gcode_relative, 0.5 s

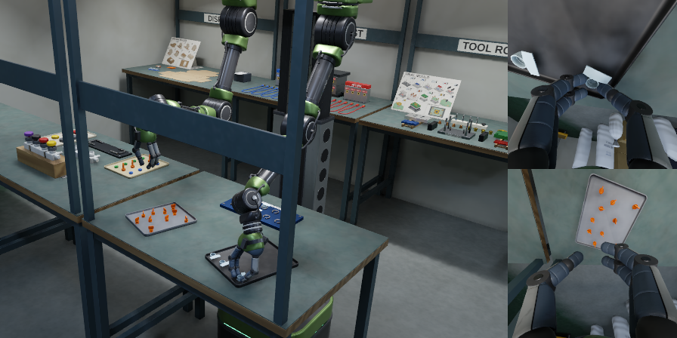R 563 -260 1048, 0 0 -100, -10 100 0, 26, tips 0 -22 145, 12 21 147, -12 21 147. L 667 280 844, 27 -15 -95, 12 99 -12, 14, tips 0 16 145, 12 -16 147, -12 -14 146. Base. Camera 1707 1076 1727, -75 -55 -37, -60 80 4

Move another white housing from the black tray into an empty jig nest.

T1 G91 G1 X0.0 Y0.0 Z0.0 A0.0 B0.0 C0.0 S26.2
T2 G91 G1 X-24.0 Y-10.8 Z33.5 A-0.7 B0.3 C1.3 S0.0
T2 M100 (thumb) 0.0 0.5 1.0
T2 M100 (index) 0.0 1.2 -0.5
